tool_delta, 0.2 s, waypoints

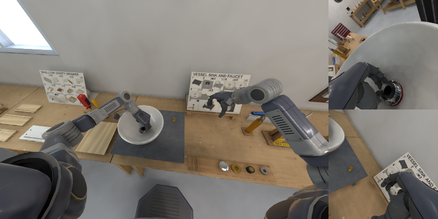R 266 437 373, 0 100 0, -36 0 93, 70, tips 15 4 125, 23 89 126, 6 89 125, -10 40 66, -21 39 60. L -133 633 383, 2 100 1, -87 1 49, 3, tips -1 -46 115, 23 -67 125, 6 -61 123, -10 -43 56, -22 -41 51. Base. Camera 1539, 0 76 65, 100 0 0

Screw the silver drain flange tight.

R500497499500500500500t500500500i500500500m500500500r500500500l500500500 L507503499499501502497t520478490i497528490m499517492r500500500l501501501
